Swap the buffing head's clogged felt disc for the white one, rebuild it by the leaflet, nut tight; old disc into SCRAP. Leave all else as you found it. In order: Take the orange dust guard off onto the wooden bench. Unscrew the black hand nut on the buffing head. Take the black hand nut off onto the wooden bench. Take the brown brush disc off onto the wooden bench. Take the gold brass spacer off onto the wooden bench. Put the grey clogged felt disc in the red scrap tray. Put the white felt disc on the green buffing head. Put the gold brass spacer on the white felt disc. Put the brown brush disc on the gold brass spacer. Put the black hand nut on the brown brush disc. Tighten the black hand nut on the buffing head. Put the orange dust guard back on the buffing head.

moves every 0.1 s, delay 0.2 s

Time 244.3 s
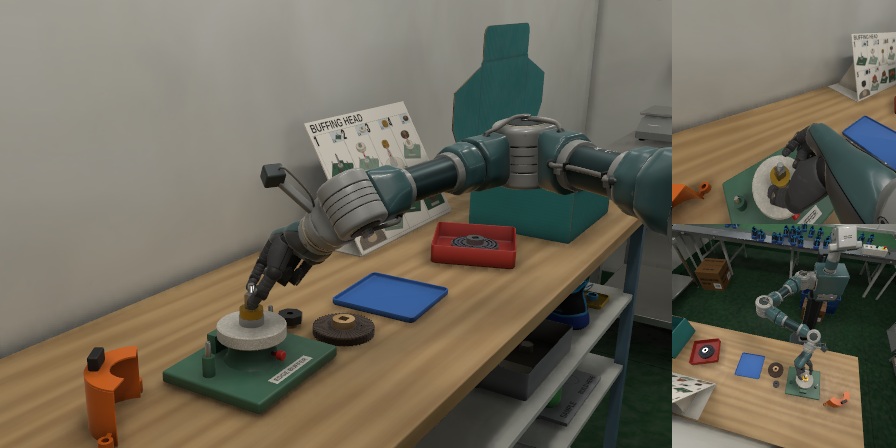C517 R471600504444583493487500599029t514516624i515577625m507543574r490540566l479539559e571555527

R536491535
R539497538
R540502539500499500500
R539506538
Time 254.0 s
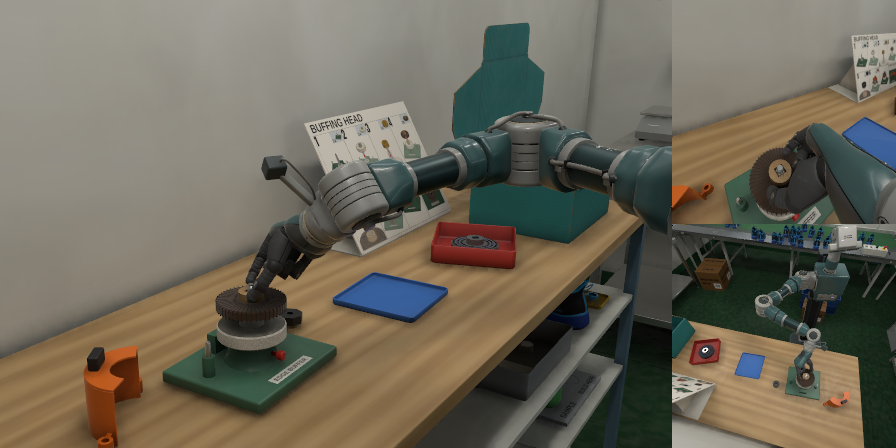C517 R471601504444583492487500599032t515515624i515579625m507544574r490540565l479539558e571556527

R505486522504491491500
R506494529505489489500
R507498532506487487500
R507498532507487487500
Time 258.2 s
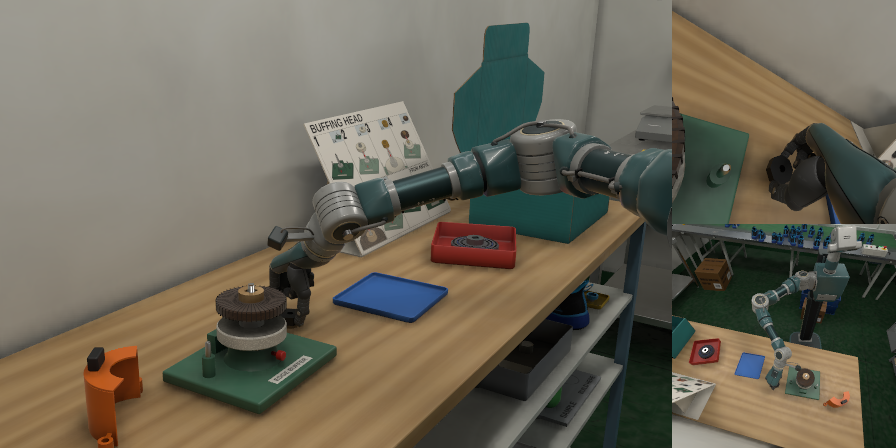C517 R482630543500600500437500578020t515522624i515571625m507544571r490540563l479539557e579559531

Rm500500497r500500497l500500498
Rm500500497l500500498
R501498498m500500497r500501497l500500498
R501492498
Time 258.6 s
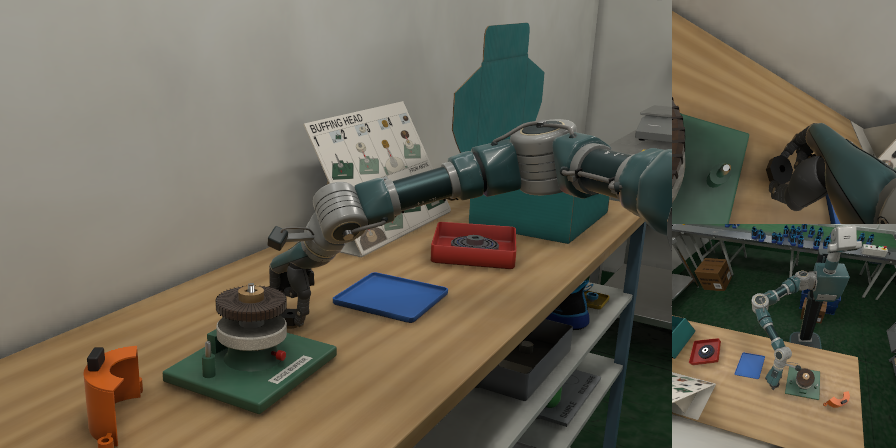C517 R482630543500600500437500578020t515522624i516570625m507544567r490540560l479539554e579559531

R500485498m500501497l500501499
R500476496r499501498l500501499
R500468495
R500459495
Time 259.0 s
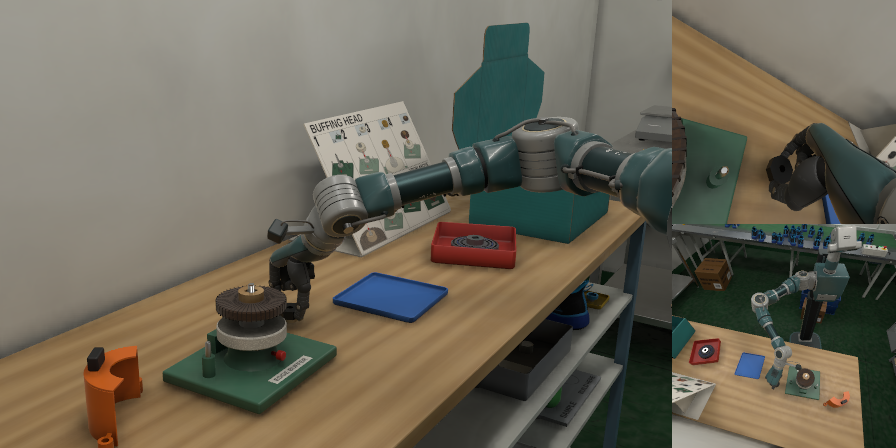C517 R482626543500600500437500578020t515522624i516570625m507545564r490541558l479539552e580558531

R499453493500499500500r500502499l500501499
R498450488500496500500
R497451483500493499500
R495459476500489499500
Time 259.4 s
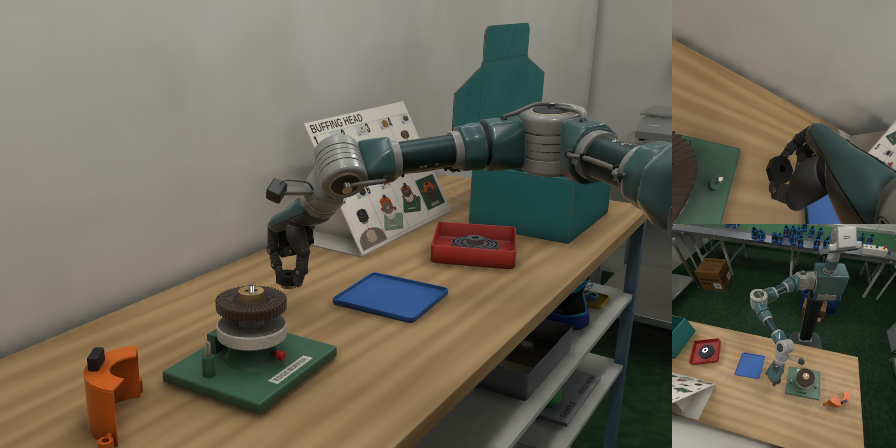C517 R481609541500600500436500577021t515522624i516570625m507545563r490543556l478541551e581553531

R493469469500485500500
R492481467500482500500
R492489467500481500500
R492495468500481500500e495497498
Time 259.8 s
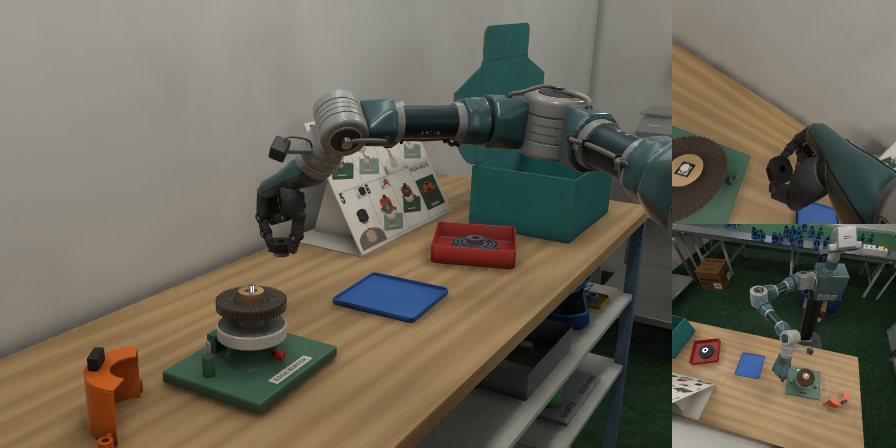C517 R478593529500600500422500562021t515522624i516570625m507545563r490543556l478541551e580547530

R492499468500482501500
R493501468500482501500
R493503468500481500500
R493502469500482500500
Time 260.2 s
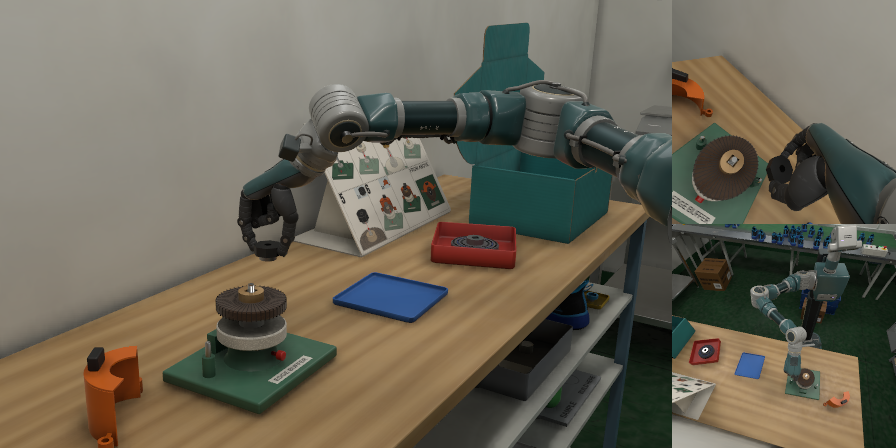C517 R474593518500600500410500543021t515522624i516570625m507545563r490543556l478541551e579546530

R493502471500484500500
R495502477500487500500
R497501484500491501500
R499500491500495501500
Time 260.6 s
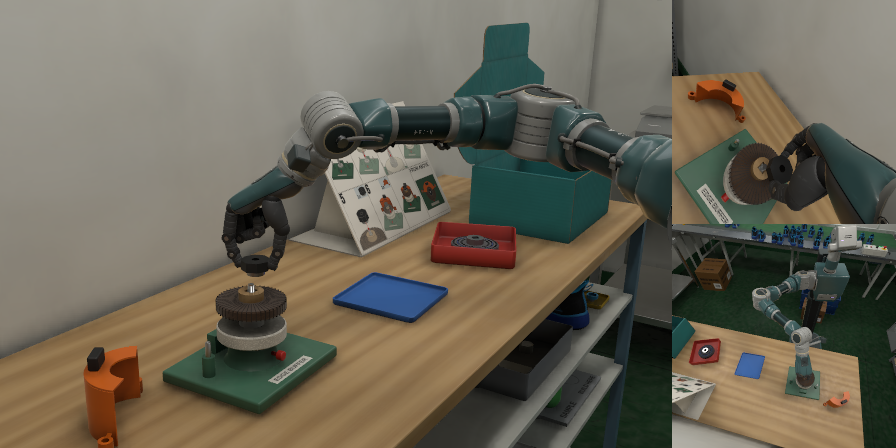C517 R471594506500600500402500519021t515522624i516570625m507545563r490543556l478541551e575547528

hold
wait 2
R500500499
R500500500
R500501500
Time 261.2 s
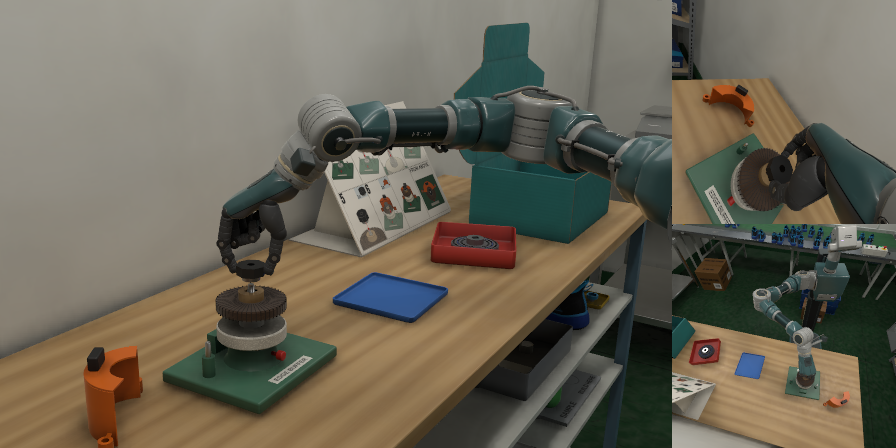C517 R470594503500600500401500513021t515522624i516570625m507545563r490543556l478541551e574547528

R500502500t503517497l500501500
R501503499
R501504499
R501504499
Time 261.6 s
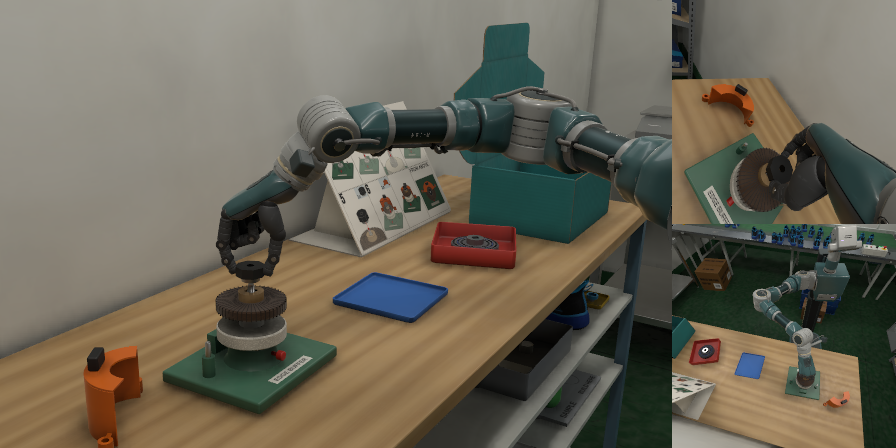C517 R470595504500600500401500513021t516522624i516570625m507545563r490543556l478541551e574548528

R500503499
R500503499
R500503498
R501502498
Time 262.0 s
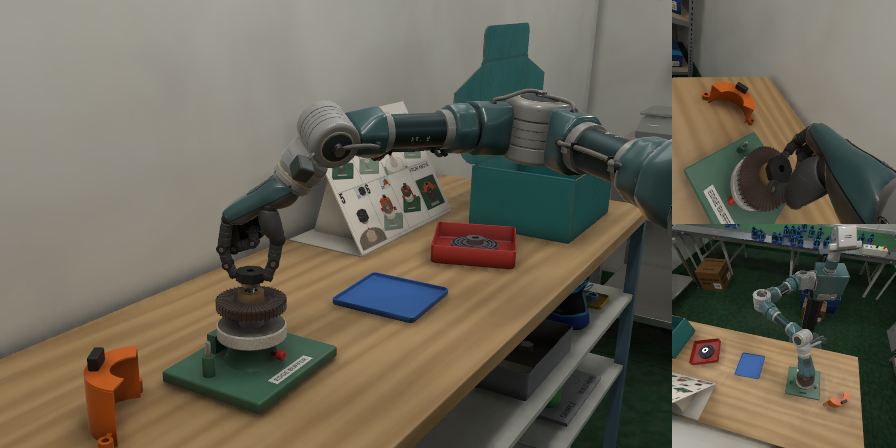C517 R470597504500600500401500513021t517522625i516570625m507545563r490543556l478542551e574549528

Rt500517496
R500502499
hold
R501499499
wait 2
